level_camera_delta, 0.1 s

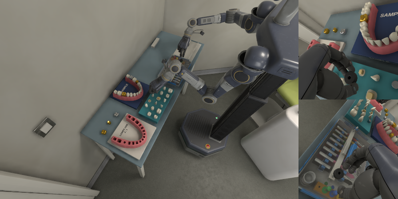R 287 902 1029, 0 100 0, -47 0 -88, 33, tips 15 23 124, 24 71 125, 6 71 125, -10 41 66, -21 39 59. L 43 884 636, 0 100 0, 94 0 35, 19, tips 16 -29 124, 24 -63 125, 6 -64 125, -10 -42 56, -22 -42 51. Base. Camera 1025, 0 84 54, 100 0 0

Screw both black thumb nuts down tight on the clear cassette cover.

R491516482500483501499t500500500i500500500m500500500l500500499 L533506544500499500485t501489497i499505499m500505498r500501500l500500500 B500500500
